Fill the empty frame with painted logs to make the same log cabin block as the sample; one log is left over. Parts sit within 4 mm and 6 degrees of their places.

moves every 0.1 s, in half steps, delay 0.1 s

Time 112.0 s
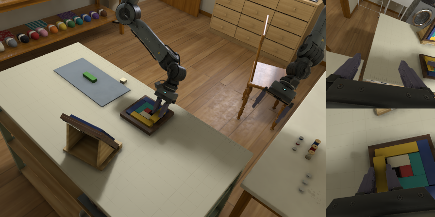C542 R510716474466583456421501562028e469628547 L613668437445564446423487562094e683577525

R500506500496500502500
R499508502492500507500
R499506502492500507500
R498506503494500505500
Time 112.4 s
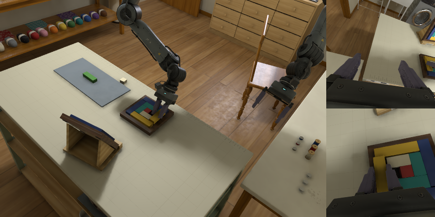C542 R510718474464581453421501562028e471627546 L613668437445564446423487562094e683577525

R498512503
R499516502
R501512498
R504506498
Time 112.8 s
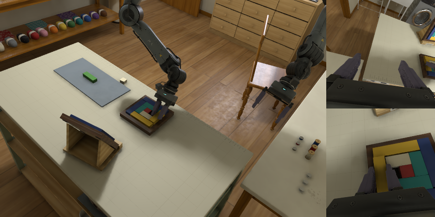C542 R509720475463579451421501562028e473628546 L613668437445564446423487562094e683577525

hold
hold
R501500498
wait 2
R501502498500500500510
R501502498500500500508
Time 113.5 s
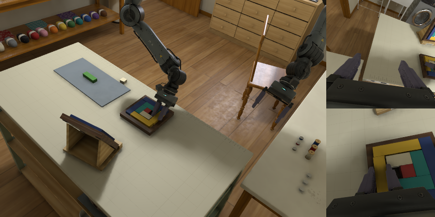C542 R509721475462579452421500561028e474628546 L613668437445564446423487562094e683577525

hold
hold
hold
R500500500
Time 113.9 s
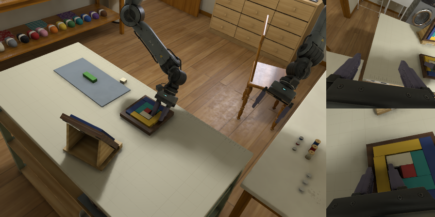C542 R510721474462579451421500561036e474628545 L613668437445564446423487562094e683577525

R499490502
R499476502
R492458511501500498500
R481442528506498495500
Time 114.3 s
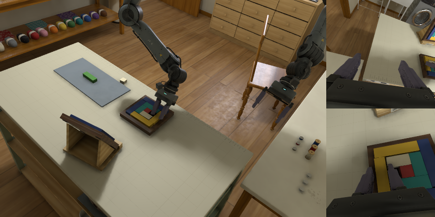C542 R509715475463579452421501561036e469627545 L613668437445564446423487562094e683577525

R465446556512496491511
R448466586517496488500
R438486608521496486500
R432498616523494483500
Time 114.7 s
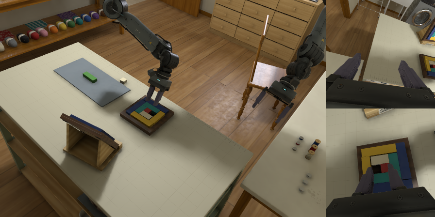C542 R497707496473589463419500559043e449623559 L613668437445564446423487562094e683577525

R432502616523494483500e442468656
R431504618523494483500
R432504616523494483500
R429502617522494484500
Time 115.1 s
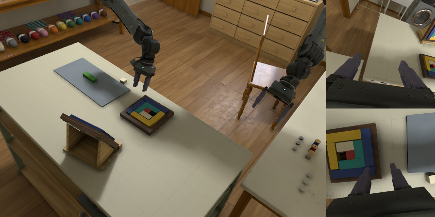C542 R483708518485596477417500555047e438614592 L613668437445564446423487562094e683577525

R433504612524494485500
R438508608524494485500
R442514599521496486500
R449522587518496489500
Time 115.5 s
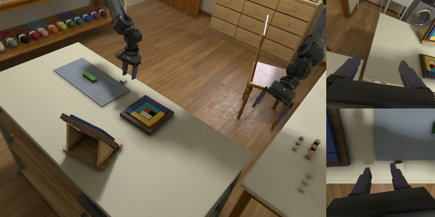C542 R468709542496600493414501552047e432602606 L613668437445564446423487562094e683577525

R463528562514496491500
R481530531508498496500
R494524511
R500512503
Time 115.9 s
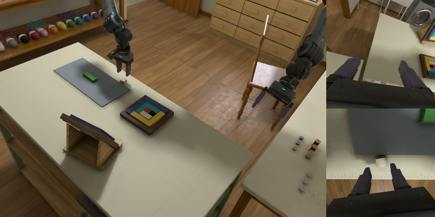C542 R463715550500600500414500550047e430600607 L613668437445564446423487562094e683577525

hold
hold
hold
R500510500
R500520497
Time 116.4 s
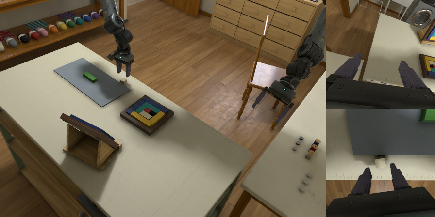C542 R463716550500600500414500550047e431601607 L613668437445564446423487562094e683577525

R500532497501502498500
R500540497
R500534497
R498522499
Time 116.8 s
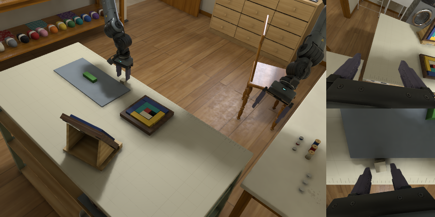C542 R463723550501600500414500551047e434605605 L613668437445564446423487562094e683577525

R498510499
Re506504505
hold
R499500502500500500460
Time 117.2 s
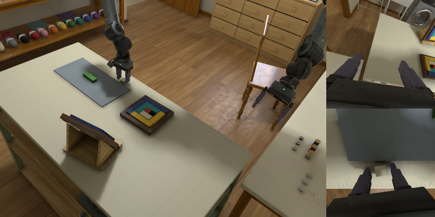C542 R463725550501600500414500551047e435606605 L613668437445564446423487562094e683577525

R498502499500500500460
R500502500500500500460
hold
R500500500500500500464
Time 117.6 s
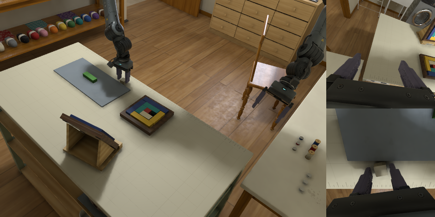C542 R463725550501600500414500551030e435606605 L613668437445564446423487562094e683577525

hold
hold
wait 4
R500486500
R501468498
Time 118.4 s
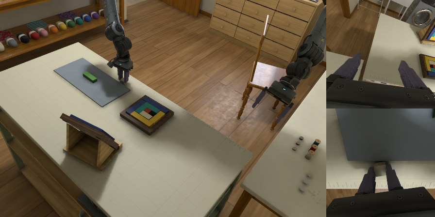C542 R463724550501600500414500551029e435605605 L613668437445564446423487562094e683577525

R504444491501500498500
R514428478502502497500
R529436449504504498500
R546454419507504498500
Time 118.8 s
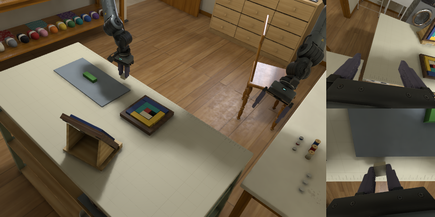C542 R465712546502600501415501552029e432604604 L613668437445564446423487562094e683577525

R560476398508504496500
R565490388508506496500e581592406
R566498387506506495500e585582391
R569500386506506495500e579564379
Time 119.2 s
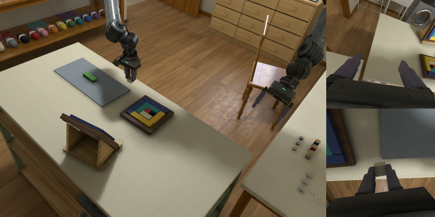C542 R478707524505600506417501556029e448622586 L613668437445564446423487562094e683577525

R566500387508506496500e575546371
R566500387508506496500e568526371
R563502394506506495500e558512381
R558504401505504496500e549500392
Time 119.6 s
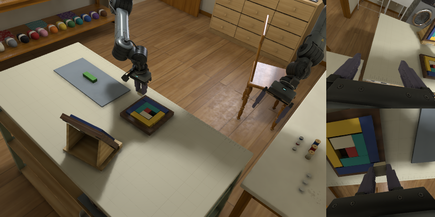C542 R493708500509599511419500559029e464628558 L613668437446564446423487562094e683577525

R551512413505504496500
R544520425502504497500
R527528455
R509528482498502499500
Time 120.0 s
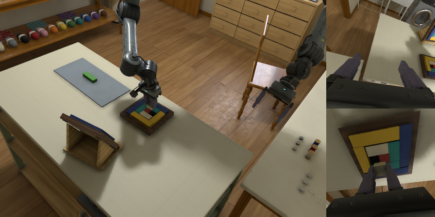C542 R504711482511598515421500561029e471626541 L613668437445564446423487562094e683577525

R500518497
R497506500500500500500
hold
hold
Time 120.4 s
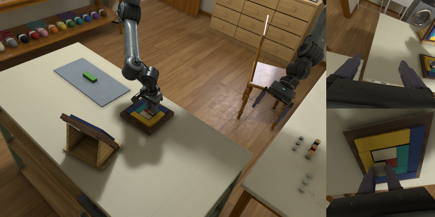C542 R505714481512598514421500562029e471626540 L613668437445564446423487562094e683577525

R502504501
R503510502498502499500
R503512502
R499510502
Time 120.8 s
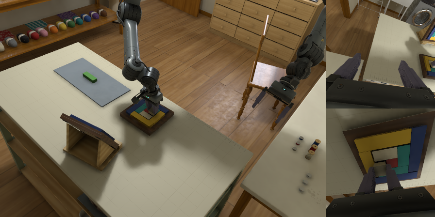C542 R505716481512598514422501562029e470626541 L613668437445564446423487562094e683577525

R498506496
R495502494498500503500
R496504495490500510500
R499508502481500515500
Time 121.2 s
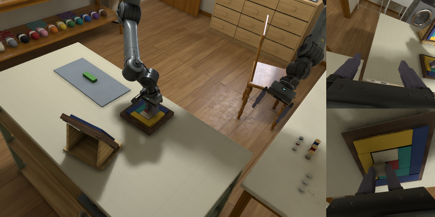C542 R504717480510599512422501562029e469626542 L613668437445564446423487562094e683577525

R502512504481500515500
R502514501487500510500
R503512500494500505500
R500508503
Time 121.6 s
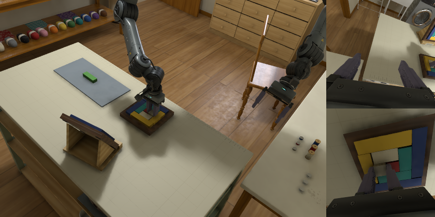C542 R505720481501600501422500562029e466627547 L613668437445564446423487562094e683577525

hold
hold
R501500498
hold
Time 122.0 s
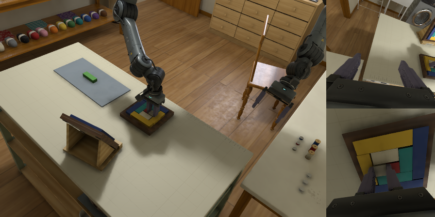C542 R505720481501600500422500562029e466627547 L613668437445564446423487562094e683577525

R500500500500500500510
R500500500500500500507
hold
hold
hold
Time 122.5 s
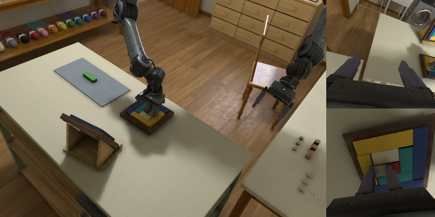C542 R505720481501600500422500562036e466626547 L613668437445564446423487562094e683577525

hold
R500498500
R500486500
R499472502499498502500
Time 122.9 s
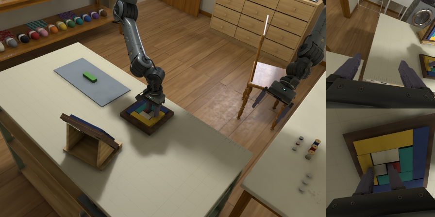C542 R505719481501600500422501562036e466627547 L613668437445564446423487562094e683577525

R496450509492492507500
R491432516483482512540
R487434523474474518540
R491442526469468521540
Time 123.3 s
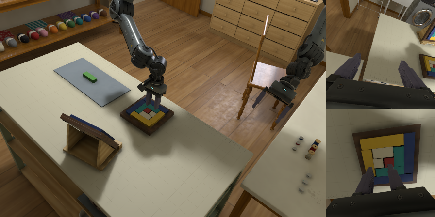C542 R503706484493599487415501552036e456625554 L613668437445564446423487562094e683577525

R492450527468468519540e396450504
R493458525470470513540e401438488
R495464524473474509540e416434469
R495470519477478507530e435436450
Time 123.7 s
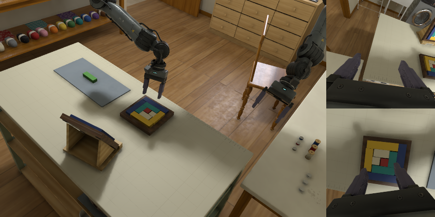C542 R502696490488592462405501531078e435613551 L613668437445564446423487562094e683577525

R498474519478480506500e454438438
R497474518478482506500e472442428
R494478518481484505500e490450427
R495482514485488504500e503460430
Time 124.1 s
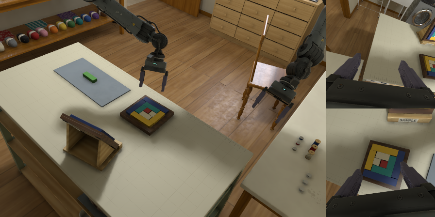C542 R501690493491584447402500517094e429600536 L613668437445564446423487562094e683577525

R497490508492494501500e508476453
hold
hold
hold
